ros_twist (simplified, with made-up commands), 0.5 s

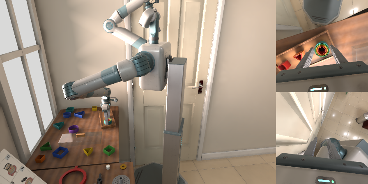R 107 -314 736, -32 -26 -91, -63 77 0, 41. L 420 65 42, 0 0 -100, -30 95 0, 70. Base. Camera -245 1166 807, 31 -87 -38, -94 -33 -2

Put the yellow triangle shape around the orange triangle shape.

right_twist: {linear: {x: 0.001, y: -0.002, z: 0.000}, angular: {x: 0.00, y: 0.00, z: 0.00}}
right_gripper: {position: 0.041}
left_twist: {linear: {x: -0.013, y: 0.115, z: 0.098}, angular: {x: 0.02, y: 0.00, z: 0.07}}
left_gripper: {position: 0.070}
cmd_vel: {linear: {x: 0.000, y: 0.000}, angular: {z: 0.000}}
